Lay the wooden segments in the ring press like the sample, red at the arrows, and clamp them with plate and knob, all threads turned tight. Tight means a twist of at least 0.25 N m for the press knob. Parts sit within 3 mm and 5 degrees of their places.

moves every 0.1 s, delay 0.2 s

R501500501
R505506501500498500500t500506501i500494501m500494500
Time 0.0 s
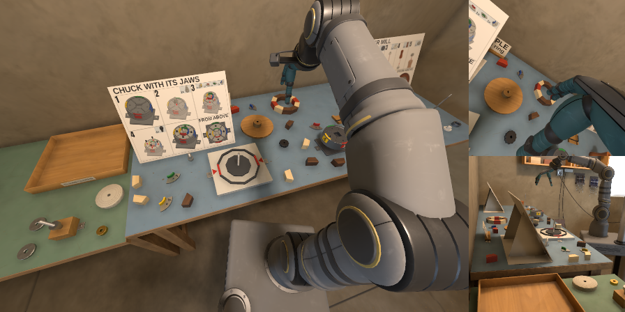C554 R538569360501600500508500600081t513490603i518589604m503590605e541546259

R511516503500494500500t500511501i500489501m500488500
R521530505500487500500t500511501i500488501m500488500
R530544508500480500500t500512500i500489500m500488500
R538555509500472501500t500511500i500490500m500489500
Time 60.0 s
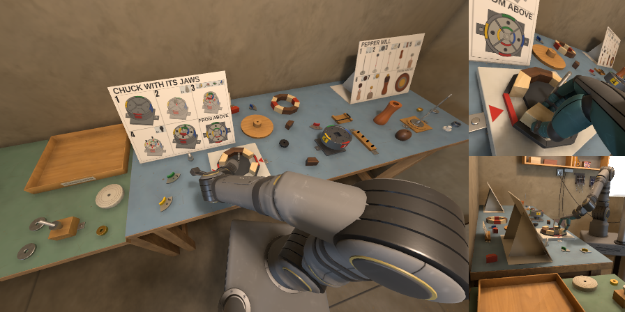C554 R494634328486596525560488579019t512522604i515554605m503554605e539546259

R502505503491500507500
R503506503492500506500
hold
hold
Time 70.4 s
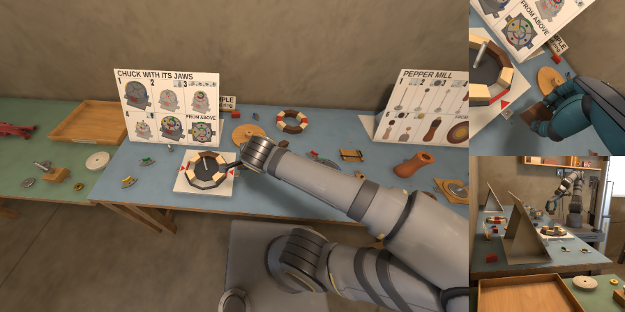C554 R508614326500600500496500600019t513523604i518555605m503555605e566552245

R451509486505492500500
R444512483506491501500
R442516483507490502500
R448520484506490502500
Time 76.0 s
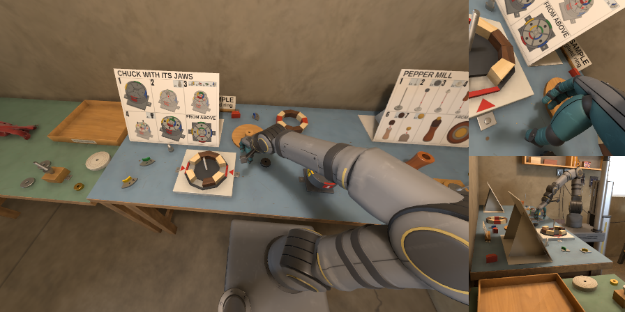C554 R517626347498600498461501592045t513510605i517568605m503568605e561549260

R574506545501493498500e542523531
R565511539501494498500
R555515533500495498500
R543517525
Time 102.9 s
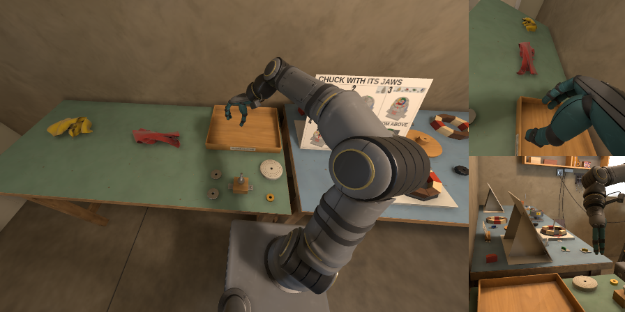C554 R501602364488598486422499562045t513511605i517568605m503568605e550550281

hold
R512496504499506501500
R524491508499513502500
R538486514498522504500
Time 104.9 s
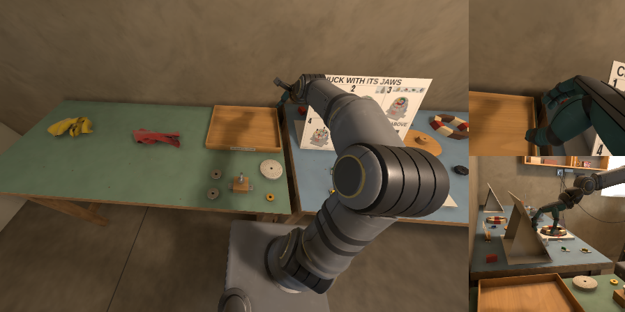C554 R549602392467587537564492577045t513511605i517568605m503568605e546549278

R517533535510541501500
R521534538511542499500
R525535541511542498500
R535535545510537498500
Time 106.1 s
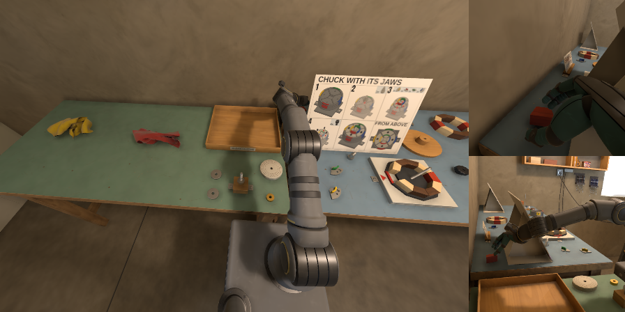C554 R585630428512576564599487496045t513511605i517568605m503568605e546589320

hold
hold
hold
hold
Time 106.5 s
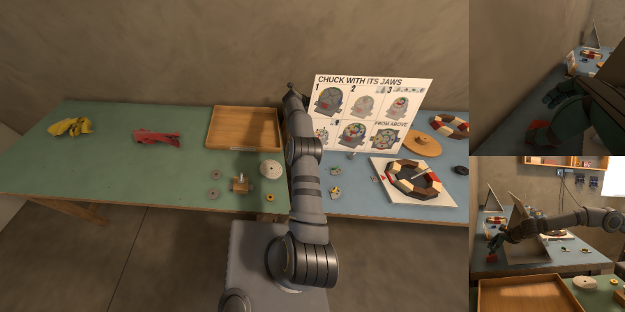C554 R593633429512575564599487497045t513511605i517568605m503568605e549594321

hold
R500506498t500503500i500498500m500498500
R499512497t500506500i500495500m500495500
R499517496m500495500
R499518497500501500500t500505500i500495500m500495500
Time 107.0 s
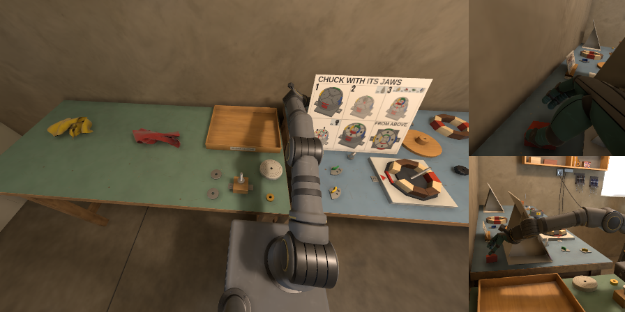C554 R593633429512575565599487497043t513512605i517567605m503568605e549593321

R500517498t500504500i500495500m500495500
R500515499t499504500i500494500m500495500
Rt499504500i500494500m500495500
Rt500504500i500494500m500495500
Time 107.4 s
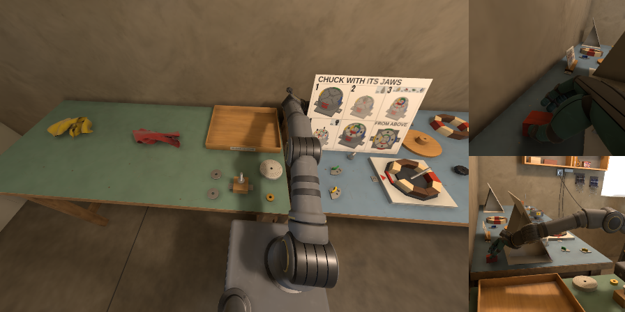C554 R593639428513575565599487496031t513518605i517561605m503561605e549594321

Rt500504500i500494500m500495500
R499499499t500500499m500497500
R494490497t501510498i500494498m500497499
R486480495t502521493i500488495m500495497
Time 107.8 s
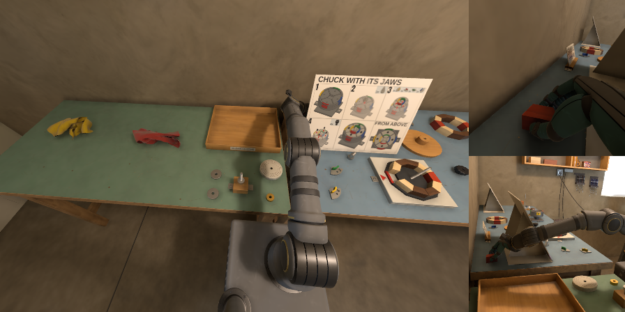C554 R593641428513575564599487496023t513520605i517555606m503556606e548595321

R469472489t503529489i500484493m501492496
R452470483t502527490
R436473477i499483494m500491497
R427477472m500491497
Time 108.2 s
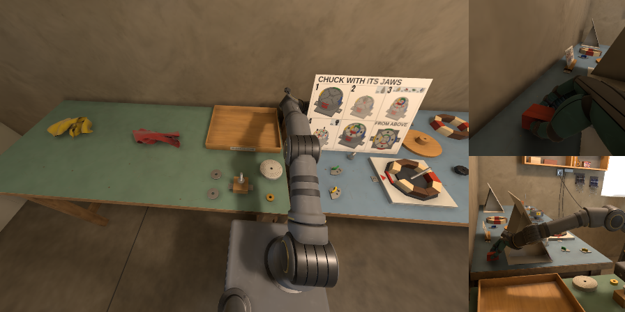C554 R587635427513575565599487496020t513522604i518554605m504555605e544586319

R424480466t503526490
R423481462
R425482457
R427481454e477468466
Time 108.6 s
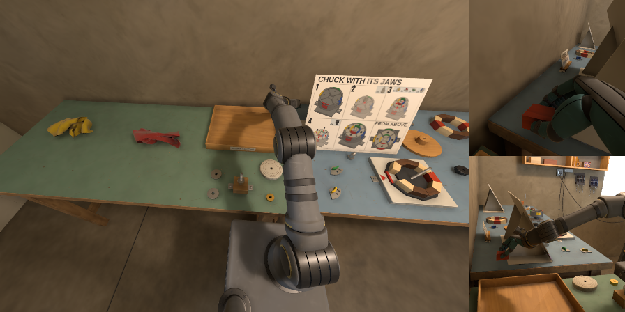C554 R565628418513575565599486496020t513522604i518554605m504555605e532573311

R429481451
R430480449
R431480448
R432480447
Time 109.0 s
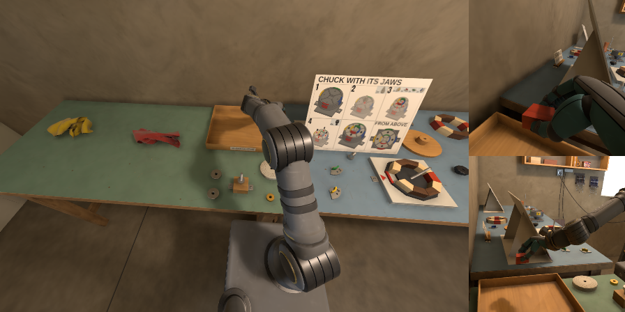C554 R542622404513575565599487496020t513522604i518554605m504555605e525563300

R434481448
R436482451
R443484456
R451486462
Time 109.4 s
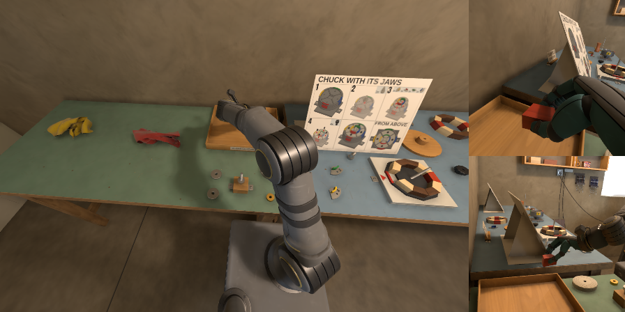C554 R521616388513575565599487496020t513522604i518554605m504555605e521558290

R461489470
R471491478
R482495486
hold
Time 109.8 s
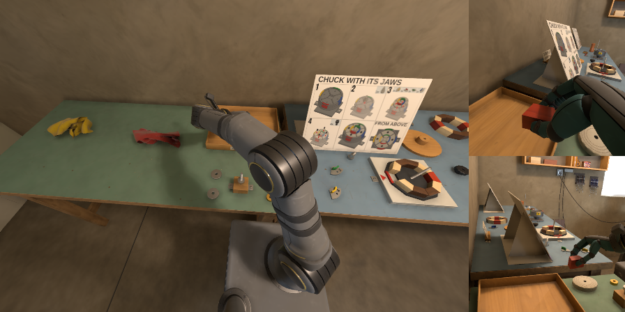C554 R504612376513575565599487496020t513522604i518554605m504555605e518557286

hold
R500499500
hold
hold
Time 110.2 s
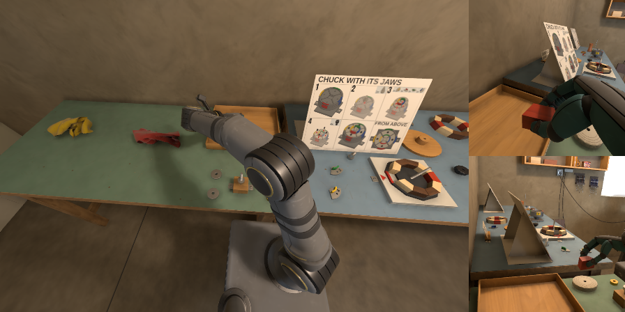C554 R502611374513575565599487496020t513522604i518554605m504555605e518557286

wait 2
Rt504526490 B500498500
B499493500
B497486500
B495479501
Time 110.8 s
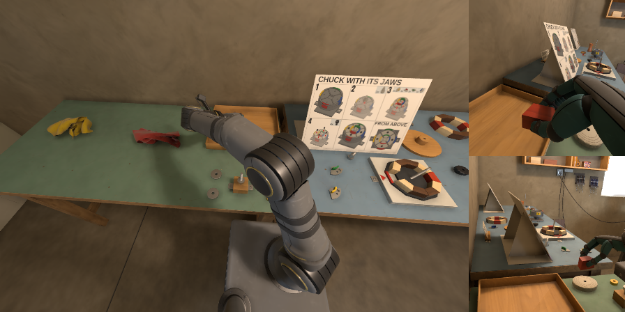C554 R502611374513575564599486496020t513522604i518554605m504555605e518557286

B494471501
B493464501
B491457501
B490451501
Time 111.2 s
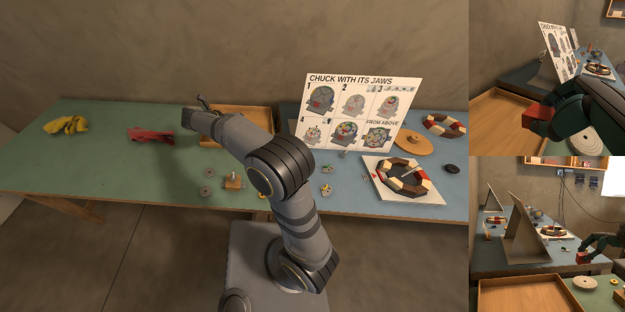C554 R502611374513575564599487496020t513522604i518554605m504555605e518557286

B489446501
B488441501
B487436501
B486433502
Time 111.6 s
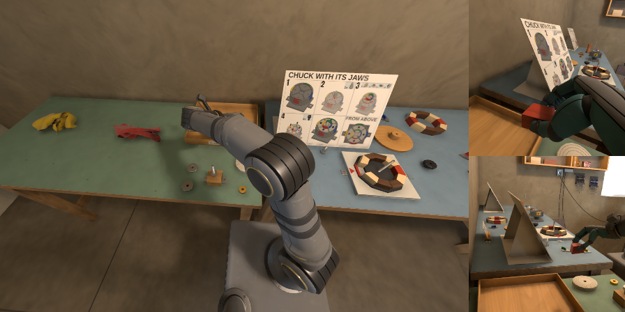C554 R502611374513575564599487496020t513522604i518554605m504555605e518557286

B486430502
B486428502
B485427502
B485427502
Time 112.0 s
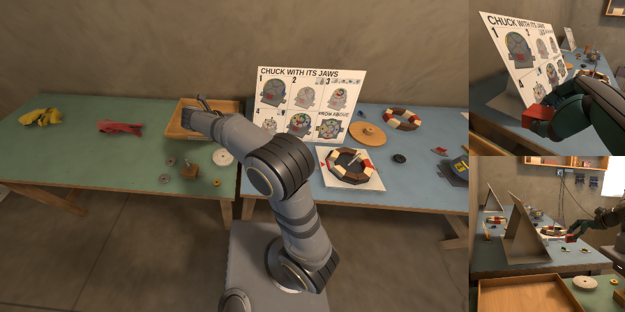C554 R502611374513575564599487496020t513522604i518554605m504555605e518557286

B485428501
B485429501
B486431502
B487434502
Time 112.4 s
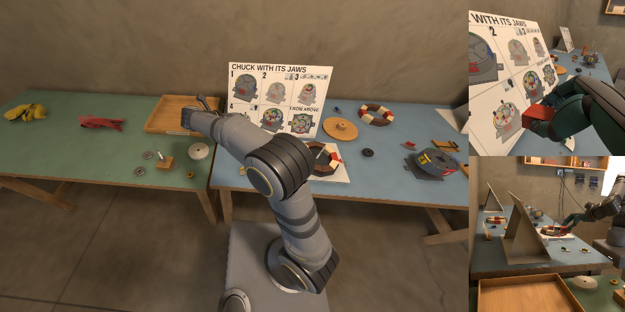C554 R502611374513575564599487496020t513522604i518554605m504555605e518557286

B487438501
B488442501
B489447501
B491453501
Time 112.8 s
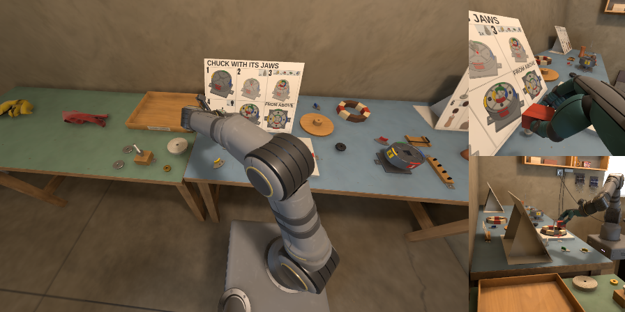C554 R502611375513575565599487496020t513522604i518554605m504555605e517557286

B492460501
B493466501
B494473501
B496480501
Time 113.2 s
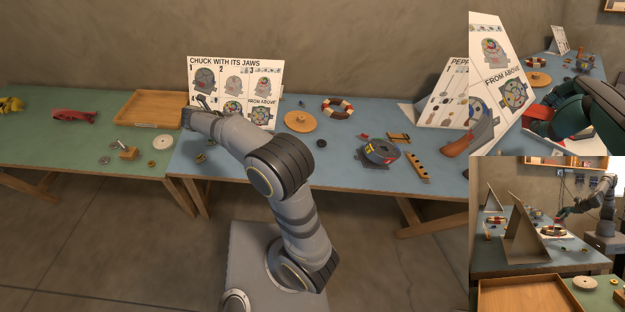C554 R502611374513575564599487496020t513522604i518554605m504555605e517557286

B498488500
hold
hold
hold
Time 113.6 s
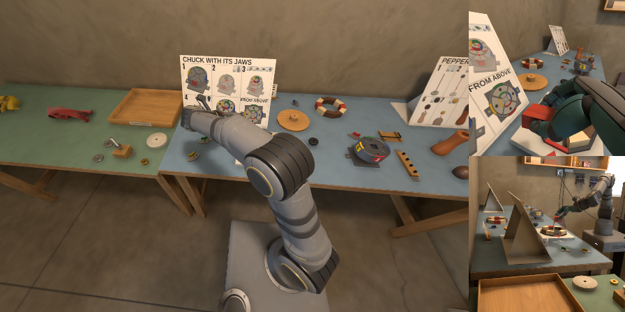C554 R502611374513575565599487496020t513522604i518554605m504555605e517557286

hold
R502500499
R507505496500503499500
R512512491500506498500
R520521486500511497500
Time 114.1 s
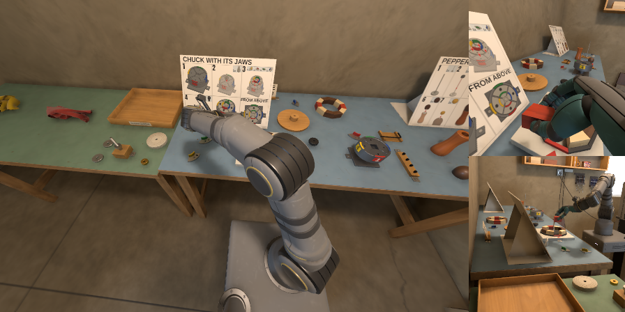C554 R502611374513575564599487496020t513522604i518554605m504555605e518557286

R524527482499515496500
R524530483499516495500
R521531485499514496500e484510504
R515528490499510497500e480510499
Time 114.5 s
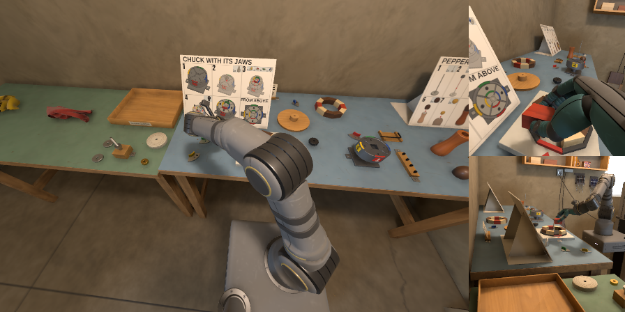C554 R508617370523575562597483485020t513522604i518554605m504555605e516558287

R510523493e479509494
R505514497
hold
hold
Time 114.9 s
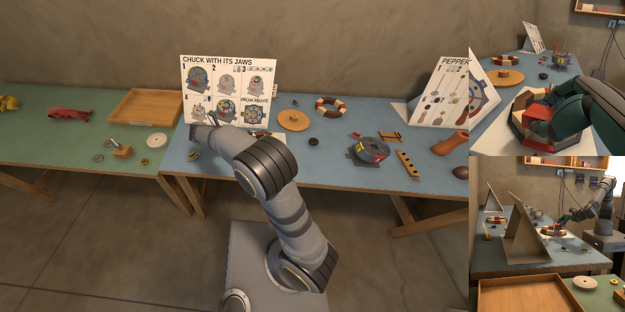C554 R513626367532575559595480475020t513522604i518554605m504555605e511561286

hold
R501500500
hold
R501501500
R503507500500498500500e496501498
R504514500499497500500e493502495
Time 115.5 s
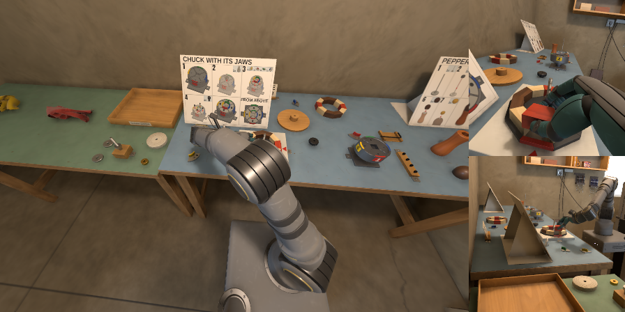C554 R513627366532575559595480474020t513522604i518554605m504555605e510561286

R507517499e490503493
R510517499500498501500e489504493
R509514499500499501500e490504494
R506511500e491504496
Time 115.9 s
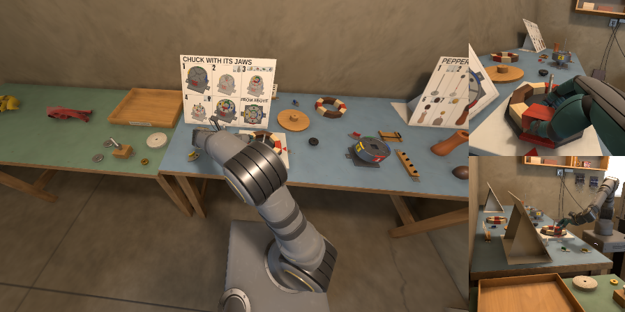C554 R514631366531575559595480477020t513522604i518554605m504555605e507562285

R502507500
R499504501
R500503500500500504500
R502504500501500508500e503496495
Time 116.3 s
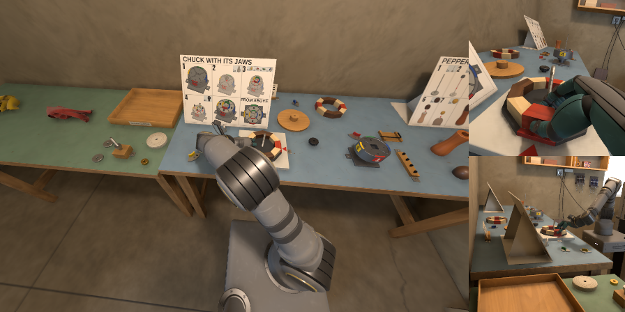C554 R515635366530575559595480477020t514522604i518554605m504555605e505563284

R503504500501500511500e504494494
R504504500501500510500e504494493
hold
R502503500500500504500
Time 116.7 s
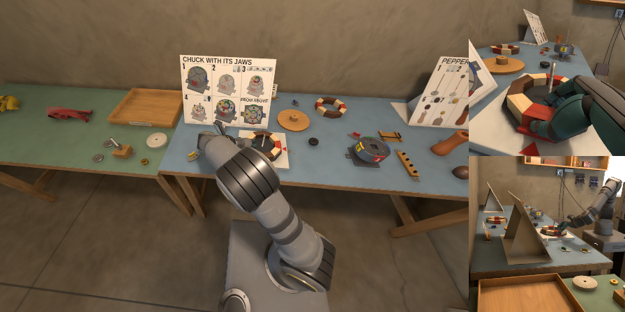C554 R515636366524576560597488477020t514522604i518554605m504555605e506562282

hold
hold
hold
R501500501500500500500
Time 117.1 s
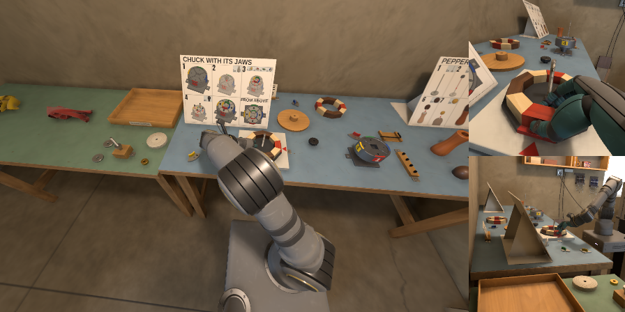C554 R516636366521577560597492477020t514522604i518554605m504555605e507561282

hold
hold
hold
R501500500
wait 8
Rt501515496i499490497m500496499
Rt500501500i500499500m500499500
Rt500499500i500501500m500501500
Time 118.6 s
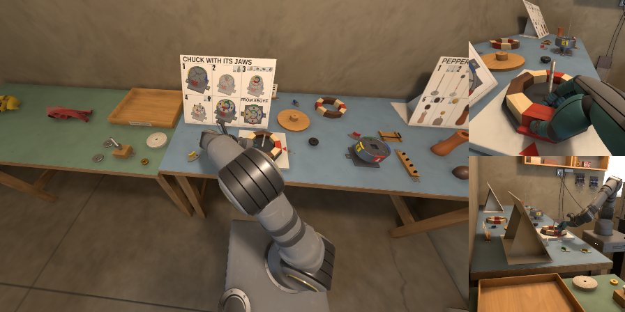C554 R516636366521577560597492477020t514522604i518554605m504555605e507561282

Rt500499500i500502500m500502500
Rt500499500i500502500m500503500
Rt500498500i500503500m500503500
Rt500493500i500508500m500509501
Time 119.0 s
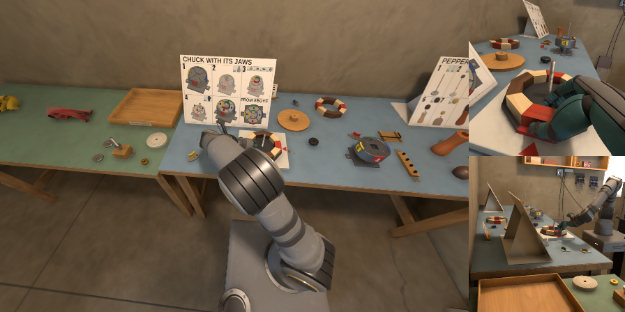C554 R516636366521577560597492477024t513520605i518556605m504556605e507561282

Rt500489500i500513500m500514500
Rt500486500i500516500m499518500
Rm499518499
Rt499494500m500506500
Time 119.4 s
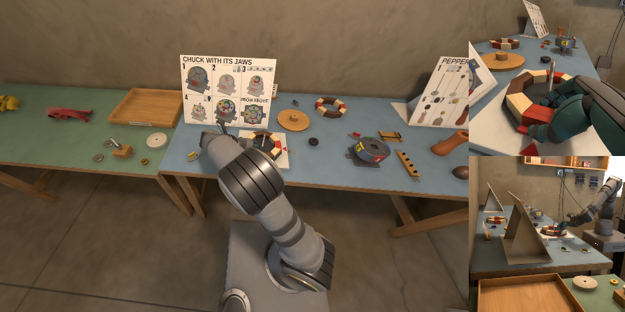C554 R516636366521577560597492477042t513512605i518566606m504567605e507561282

Rm500499500
R501495502
R501485505499499501500
R501473514498495501500
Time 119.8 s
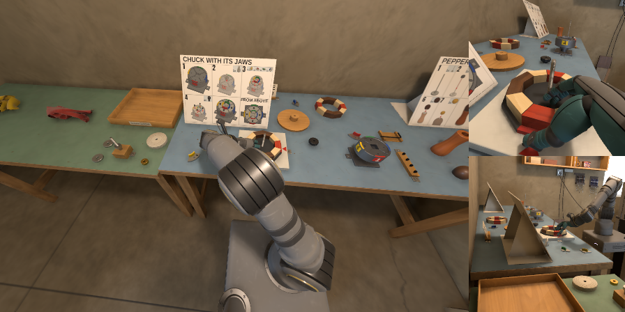C554 R516636366521577560597492477059t513504605i518575606m504576605e507561282

R501462529496489502500
R505460545494483502500
R513466559491476502500
R529477563489471501500
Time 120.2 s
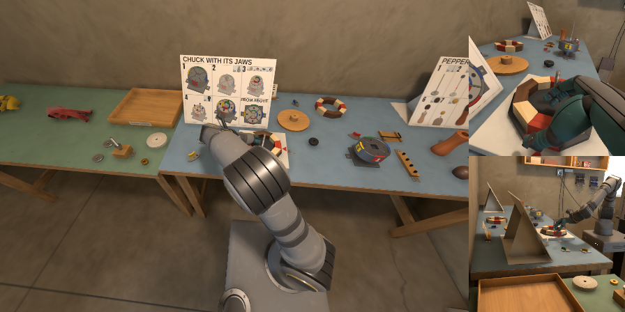C554 R516628371516579559598493483059t512504605i518575606m503575605e511559282

R550487558488467501500
R567493550488465500500
R578496542487463499500
R582497539487463498500
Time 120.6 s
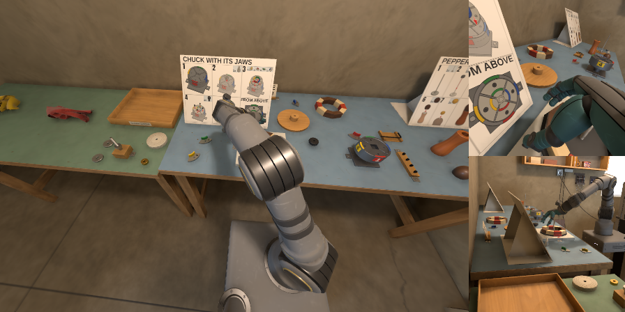C554 R524621389498586551599494514059t512504605i518575606m503575605e519557288

R583497537488463497500
R582500537489464496500
R580504535490467495500
R574510532492471495500
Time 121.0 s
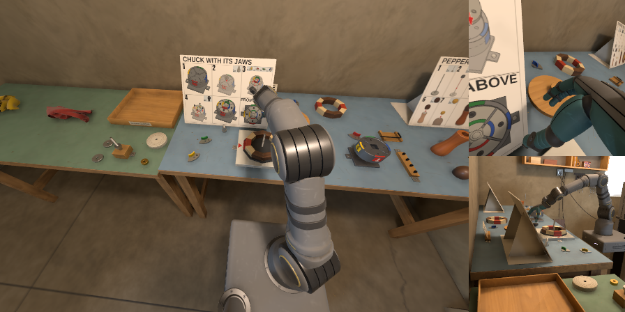C554 R547621401483593533586498551059t512504605i518575606m503575605e535558296

R564516527494476496500
R552519521496482497500
R539519515497487498500
R526516510499491499500
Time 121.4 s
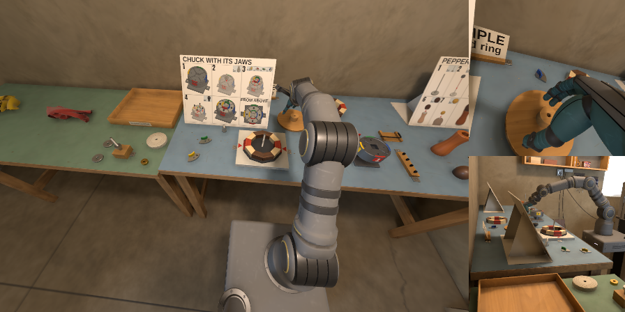C554 R569624410481596518566499575059t512504605i518575606m503575605e550566305

R515510506
hold
hold
R501500500500500500500
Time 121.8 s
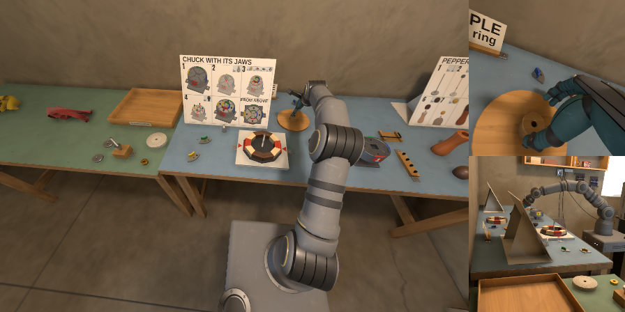C554 R577629413480597514559500581059t512504605i518575606m503575605e556571308

hold
hold
R499507499t500504500i500496500m500495500
R498514499
R498520498i500496500m500495500
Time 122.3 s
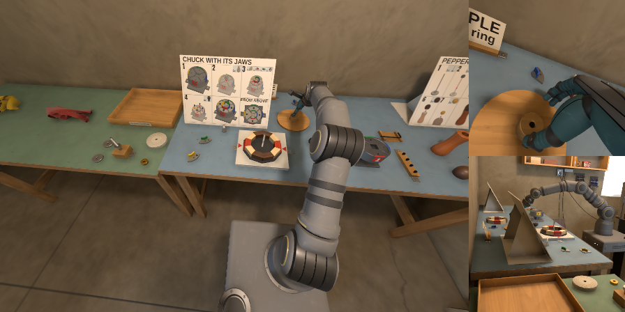C554 R578630413480597514559500581057t512504605i518574606m503574605e556571308

R499522499t500504500i500496500m500495500
R499519499i500496500m500495500
R500517499t500504500i500495500m500495500
Rt500504500i500495500m500495500
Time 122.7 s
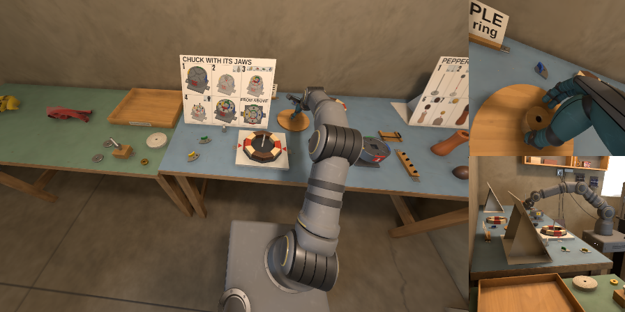C554 R577636413480597514559500581047t513509605i518569606m503567605e556572309

Rt500504500i500495500m500495500
R500502500t500504500i500494500m500495500
Rt500504500i500494500m500501500
Rt500499500i500494500m500502500
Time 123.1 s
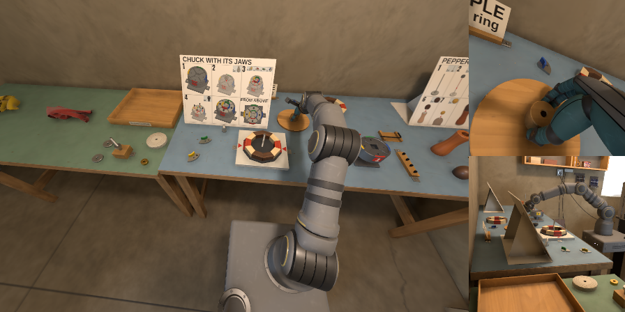C554 R577639413480597514559500581037t513513605i518563606m503562605e556573309

Rt501509498i499494498m500497499
Rt501518496i499489497m500493498
R500498499t501514498i499494498m500495499
R500487498t501514498i500492499
R499472495500499500500t501516497i500490498m500495499
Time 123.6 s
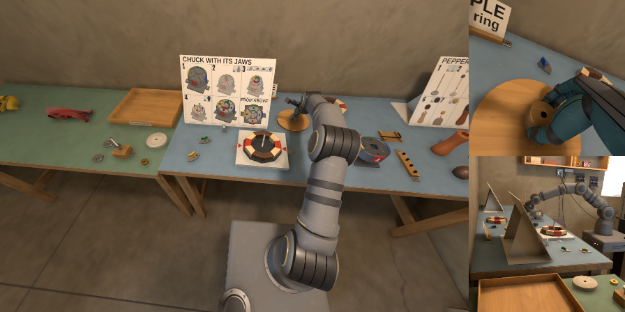C554 R577639413480597514559500581034t513515604i518560605m503561605e556573309

R496454485500494500500t501518496i500488497m500494499
R492442473500487500500i499488497
R487437459500478500500t502521495i499486496m501493498
R482438447500471500500t502523494i499485496m501492498
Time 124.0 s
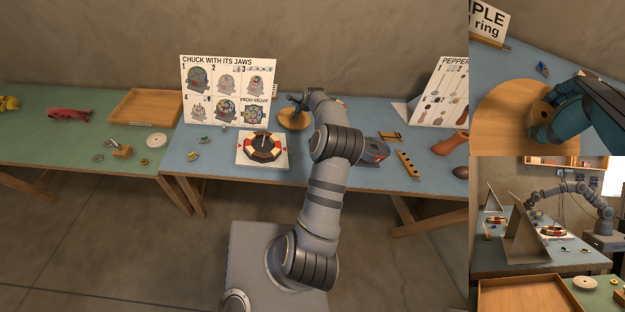C554 R576630410480597514556500583033t512515604i518561605m503561605e556567304

R478448435500465500500t503526493i499483495m501491497
R472460429500461500500
R459475431500459500500
R445487438499458500500
